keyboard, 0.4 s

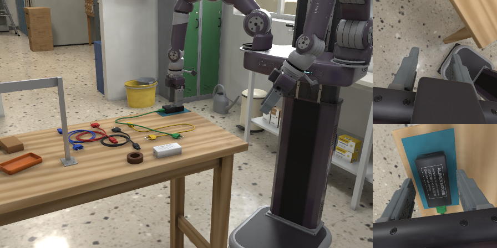R -41 547 1667, 0 100 1, 51 1 -86, 64. L 257 378 1122, -47 88 12, 24 0 97, 49. Base. Camera 595, 1 37 93, 100 -2 0

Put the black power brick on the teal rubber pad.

R> a1 r76 z12
